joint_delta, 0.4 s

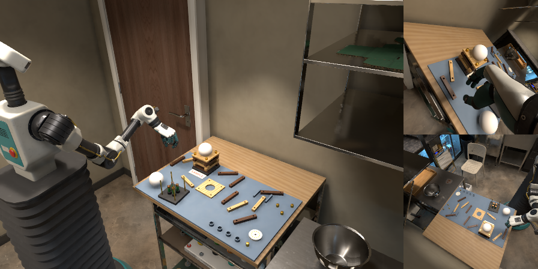R joints 34 -7 79 -41 -98 63, 546 -280 145, 1 0 -100, 31 -95 0, 25, tips 15 27 124, 24 67 125, 6 67 125, -10 40 66, -21 39 60. Torso joints 443. Base. Camera -554 -1189 983, 74 47 -48, 52 -86 -5

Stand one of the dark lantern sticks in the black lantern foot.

R577503340480404757499t500500500i500500500m500499500r500500500l500500500 B500500500
